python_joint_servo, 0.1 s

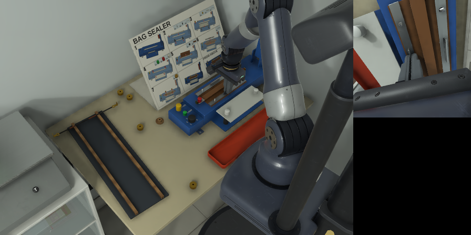R joints 30 44 99 -1 37 -114, 414 -206 79, -1 -1 -100, 100 -9 -1, 2. Torso joints 532. Base. Camera -176 714 1185, 44 -47 -76, -73 -68 0
arm.servo_j([0.524, 0.769, 1.728, -0.014, 0.645, -1.993])
arm.gripper.move(0.002)
torso.move(0.532)
base.move(0.000, 0.000, 0.000)

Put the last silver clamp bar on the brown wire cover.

arm.servo_j([0.522, 0.768, 1.729, -0.014, 0.647, -1.991])
arm.gripper.move(0.013)
